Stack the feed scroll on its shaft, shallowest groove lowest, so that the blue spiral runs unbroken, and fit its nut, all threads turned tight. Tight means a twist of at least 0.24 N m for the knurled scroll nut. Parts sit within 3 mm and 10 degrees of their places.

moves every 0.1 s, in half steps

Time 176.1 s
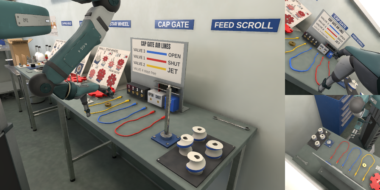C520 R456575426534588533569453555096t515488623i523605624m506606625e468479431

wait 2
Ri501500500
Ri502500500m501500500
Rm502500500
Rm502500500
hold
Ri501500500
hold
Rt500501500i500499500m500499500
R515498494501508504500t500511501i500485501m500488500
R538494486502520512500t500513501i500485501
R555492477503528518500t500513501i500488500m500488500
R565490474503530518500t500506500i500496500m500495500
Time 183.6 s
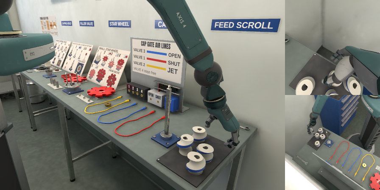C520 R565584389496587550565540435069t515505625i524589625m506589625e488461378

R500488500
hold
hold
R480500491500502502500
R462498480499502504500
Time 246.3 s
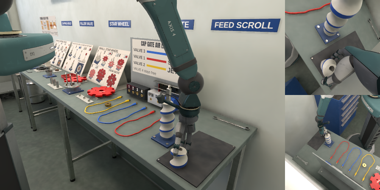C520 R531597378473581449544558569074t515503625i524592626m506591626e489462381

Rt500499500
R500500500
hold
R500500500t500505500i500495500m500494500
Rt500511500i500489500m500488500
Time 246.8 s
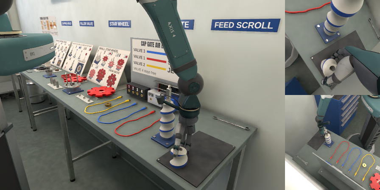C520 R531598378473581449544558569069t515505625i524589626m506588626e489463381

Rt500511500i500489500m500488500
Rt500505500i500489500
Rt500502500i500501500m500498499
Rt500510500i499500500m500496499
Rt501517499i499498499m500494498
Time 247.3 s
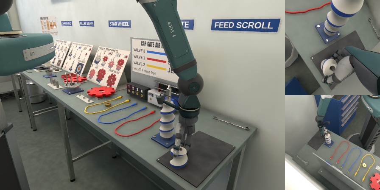C520 R530598378473581448544558569060t515508625i524583626m506584626e489463381

Rt501517499i499495499m500492498
Rt501516498i499493499m500489498
R500494500
R500490500t500516499
R500484500
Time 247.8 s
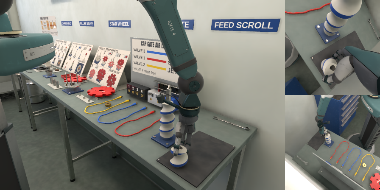C520 R531596378473581448544558569059t516510624i524582625m506584625e489462381

R500482500
R500486500
hold
hold
hold
R499474508500504500500
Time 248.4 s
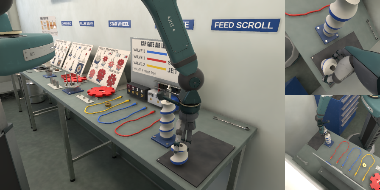C520 R531594378473581448544558569059t516510625i524582625m506584625e488460381

R499448518500508500500
R498424529502514500500
R497412533502516500500
R498402537502518500500
R498400539502518502500t499516498i500493500
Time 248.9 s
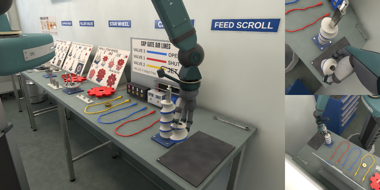C520 R530575386468582453552557564059t516510625i524582625m506584625e482444384

R498400539500518502500
R498400539500518502500
R496400539500518502500
R496402541502518502500
R493404548502518500500
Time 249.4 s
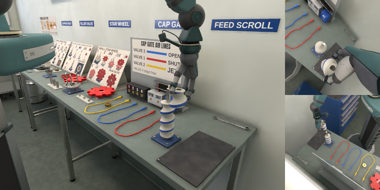C520 R529549396460582459561557555059t515510624i524582625m506584625e472428388

R490412552502518502500
R485434559500516502500
R484460563500512502500
R483486557500508502500
R485502545500506502500
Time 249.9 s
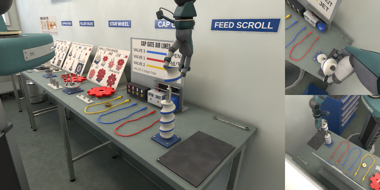C520 R525535411455582465567556548059t515510624i524582625m506584625e464421393

R490506524
R497502507500502500500
R500500500
R500500500
R500504500
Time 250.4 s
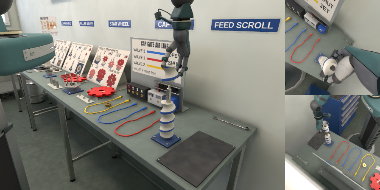C520 R524535415454582466568557547059t515510624i524582625m506584625e464421395

R500518502
R500532502500502500500
R500534500
R500530500
R500524500
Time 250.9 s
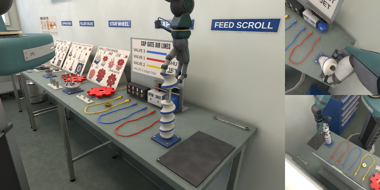C520 R524543415454582467568557546059t515510624i524582625m506584625e467424396

R500520500
R500518500
R500520500
R500524500t501516499i498493500
R500528500
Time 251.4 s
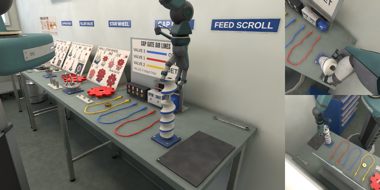C520 R524549415454582467568557546059t515510624i524582626m506584625e470427396

R500536500
R500542500502500498500
R500538500
R500528500
R500516500
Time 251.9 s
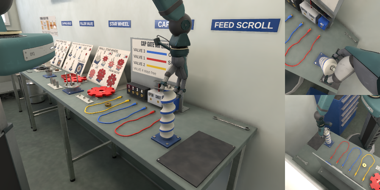C520 R524557415455583467569556546058t515509624i523581626m506584625e473432398

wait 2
Rt501513499i500496499m501493499
Rt500504500i500499500m500498500
Rt500499500i500501500m500501500
Rt500497500i500503500m500503500
Rt500496500i500505500m500505500
R500500498t500491500i500511500m500509500
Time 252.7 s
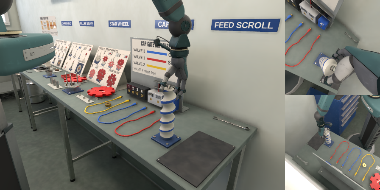C520 R524558415455583467569556546065t515505624i524584626m506586625e473433398

Rt500494500m500507500
Rt500497500
hold
R503496504500500500500t500501500
R505494509
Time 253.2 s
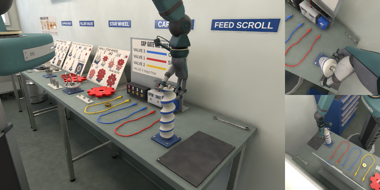C520 R525557415455583467569556546078t515500624i524593626m506593625e473433398

R494494523501496496500
R476496540503494493500
R455502560504490489500
R441510574506488487500
R429520580508484485500
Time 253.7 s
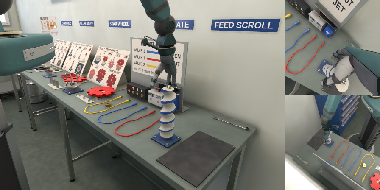C520 R516558429465588467569548554078t515500624i524593626m506593625e468429404

R425528580510484486500
R424532581510484486500
R422534581510484488500
R419536579512484488500
R419538579512482488500
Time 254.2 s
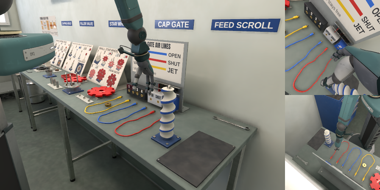C520 R497567450480594471565534568078t515500624i524593626m506593625e460429417

R419540577513482490500
R419540577513482490500
R421540579515484492500
R419540577515484492500
R419540577515482494500
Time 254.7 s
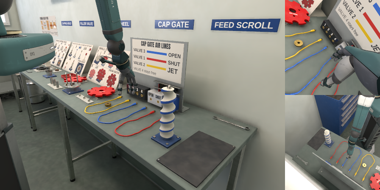C520 R478578470492598481555520581078t515500624i524593626m506593625e453436432

R421540575515482494500
R421540575517484493500
R421542575517484495500
R423540575516484498500
R426538570516486498500
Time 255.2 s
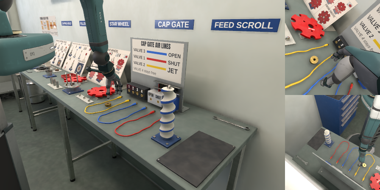C520 R459588490499600493543507590078t515500624i524593626m506593625e442447446

R437532560514488498500
R449526546512490498500
R468514527
hold
hold
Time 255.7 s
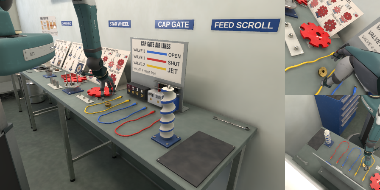C520 R450593498500600500538500593078t515500624i524593626m506593625e436454452

hold
R500520500t500512500i500489500m500488500
R500538500
R500548498i500490500m500494500
R500546498i500499500m500499500
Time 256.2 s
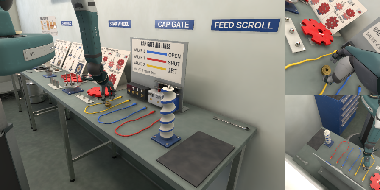C520 R450600498500600500538500593056t515512624i524582626m506583625e436460453

R500538498i500498500m500498500
R500528500t501504500i500498500m500496500
R500516500t500499500i500500499m501500500
R500504500502500500500t500499500i500499500m501499500
Rt500499500
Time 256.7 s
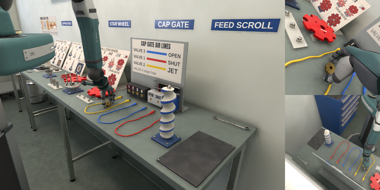C520 R450605498500600500538500593054t515512624i524581625m507581626e437466454

Rm500499500
R500500500t500506500i500494500m500494500
Rt500512500i500488500m500488500
Rt500512500i500488500m500488500
Rt500511500i500488500m500488500
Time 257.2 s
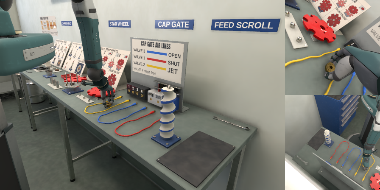C520 R450605498500600501538499593032t515523625i524569626m507569626e437466454

Rt500497500i500494500m500494500
Rt500502499i500498499m500498499
Rt501510498i499497499m499497498
Rt502518496i499495498m499495497
Rt501517496i499494498m499493497
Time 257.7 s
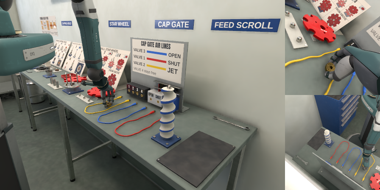C520 R450605498500600500538500593029t516524624i524567626m506568625e437466454

R500492500t501517496i499491498m500491497
R504482497
R516472483500504500500
R533464465500510500500
R549452448500514500500
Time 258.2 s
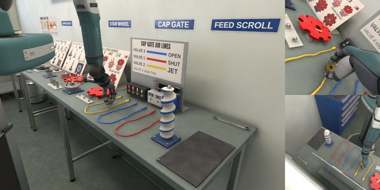C520 R455599493500600501542499591028t515524624i524566626m506567625e439461452

R559442438500518500500
R566436433500520500500
R568438431498522500500
R568438429498522500500
R570438428500522500500
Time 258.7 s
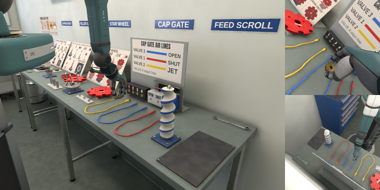C520 R471583476500600501558500582028t515524624i524566626m506567625e449445441

R570438428500522500500
R570438428500522500500
R570438426498524500500
R570438426498524500500
R570438426500524500500
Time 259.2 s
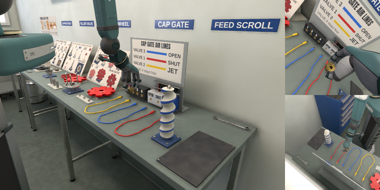C520 R488567458500600501574500568028t515524624i524566626m506567625e455430424

R570438428500524498500
R571440426500524498500
R571442424498524500500
R571444422498524500500
R571444422500524500500
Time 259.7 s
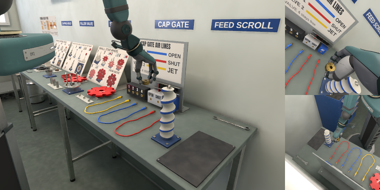C520 R505552439500600500587500550028t515524624i524566626m506567625e455418407

R571450420500524500500
R570456418500524500500
R567468421498522500500
R559478426498520500500
R549486440500516498500
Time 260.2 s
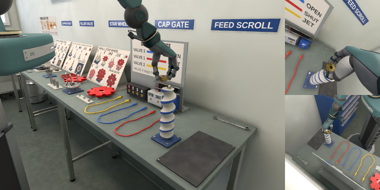C520 R521543420500600500595500532028t515524624i524566626m506567625e455413394

R537494454500512498500
R520498473
hold
Rt500516496m500492497
hold
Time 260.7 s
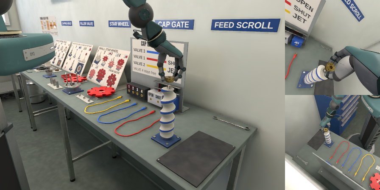C520 R524543416500600500596500528028t515524624i524566626m507567625e457413391

R500500498
R499508496
R499516496500502500500
R500518498
R500514500
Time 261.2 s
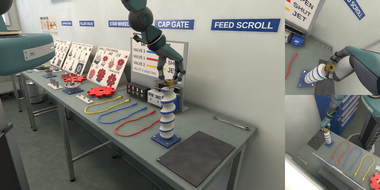C520 R524546415500600500596500528028t515524624i524566626m507567625e459415392

R500512500500500498500
R500512500502502500500
R499510496509512503500
R501504494517524503500
R501502492521530503500
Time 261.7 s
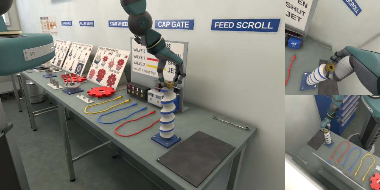C520 R525548415500600508599499517028t515524624i524566626m507567625e460416392

R498502490523532503500
R498502490523532503500
R498504490521528503500
R499502492514518502500
hold
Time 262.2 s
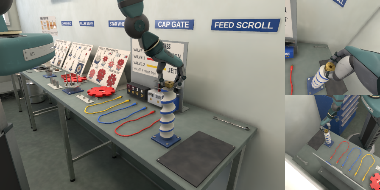C520 R525548415502597524600499495028t516524624i525566626m507567625e461417391

Ri498491497m500493498
hold
Rt500512497i498493498m500495499
Rt500504500i499498500m500498500
R497502496t500499500i500501500m500501500
Rt499497500i500503500m500503500
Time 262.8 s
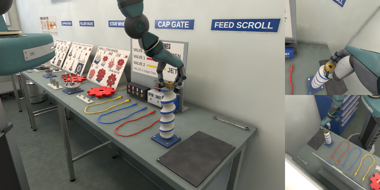C520 R525548414502597524600499495031t516522625i525568626m507568625e461417391

Rt499495500i500504500m500505500
Rt499491500i500512499m499511500
Rt499495500i499511499m499508500
Ri499506499
Ri499500500m500501500
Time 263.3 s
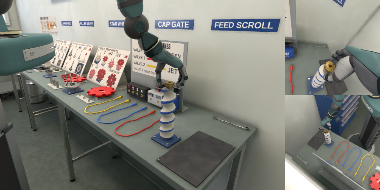C520 R524548414502597524600499495049t515515624i524580625m506578625e461417391

Ri500498500
R500500500498498500500
R490496504492488499500
R482494503484478500500
R481494485478476501500
R487498466478478499500
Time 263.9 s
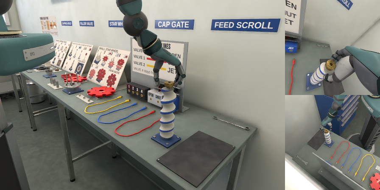C520 R522547413499599514600500507050t515515624i524581625m506578625e459415391

R484500460479480497500
R474502466481480497500i499494500
R465502483486482498500i499492500
R458502501492486499500i499491500
R459502523496488501500i501492500
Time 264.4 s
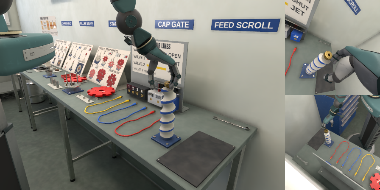C520 R516548406501600501597499523049t515515624i521581626m506578625e457413388

R466502540498488502500i501493499
R480502552500486500500i502498500
R494502556500488500500i502501500
R513506555500490502500i501504500m502505501
R527506546500492502500m502511503
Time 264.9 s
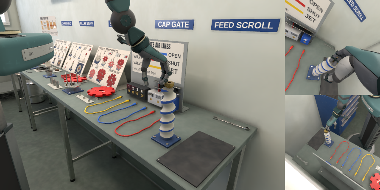C520 R511547415501600500595499532041t515515624i524575625m506567622e455413393

R539506526500498502500i500504500m502516504
R546506507500502502500m501520505
R546508483500508502500m501521505
R540508459500512502500m499515502
R520502448500514502500m498505500
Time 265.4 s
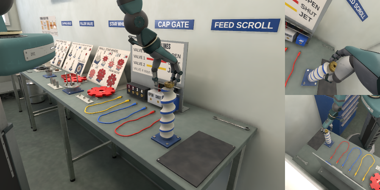C520 R521548415500600500596500529052t515515624i524578625m508587627e459415392

R501500451500512500500m498494499
R485500458500510500500i499497500m498491499
R474502464500506500500i499494500m499492499
R462500480i499491500
R455500499500498500500i500490500m500498500
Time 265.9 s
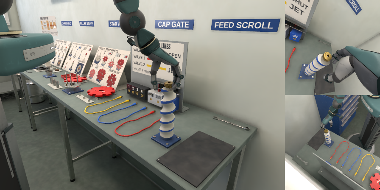C520 R518548406500600500597500522051t515515624i523583625m506579625e458414388

R457502523500492500500i501490500
R466502540498488500500i501493500
R482502551498486500500i502498500
R494502556500486502500i502502500
R511506555500488502500i501504500m502505501
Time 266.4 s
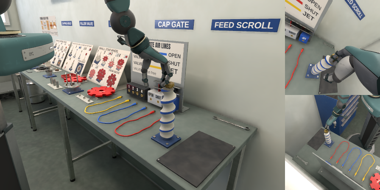C520 R511547413501600500595499530041t515515624i524573625m504569623e456413392

R526506549i500505500m502511502
R539508530m502516504
R546508507500502502500m502521505
R546508483500508502500m501524505
R540508459500512502500m501524505
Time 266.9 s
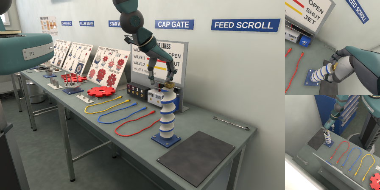C520 R518548419501600500595499532048t515515624i524578625m510580625e458415394

R528508443500514502500m498513501
R504500447500512500500m497497500
R482500460500510500500m497490499
R471500468i499495500m499489499
R465500481i499492500
